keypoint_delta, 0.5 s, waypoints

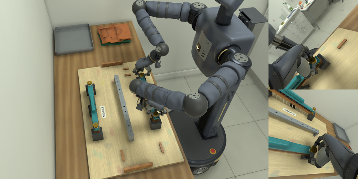R 58 1040 1039, 0 100 -1, -99 0 10, 11, tips 18 29 107, 18 63 108, 6 45 62, -10 43 56, -22 42 51. L 125 1041 752, -1 100 0, -100 -1 6, 11, tips 16 -28 106, 18 -63 107, 7 -45 63, -10 -43 56, -22 -42 50. Base. Camera 1143, 1 75 67, 100 -1 0

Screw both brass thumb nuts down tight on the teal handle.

R501500500486500495513500510t499504498i501493496m500500500r500500500l500500500 L500500498514500509487500493t500498498i501507497m500500501r500500500l501500500
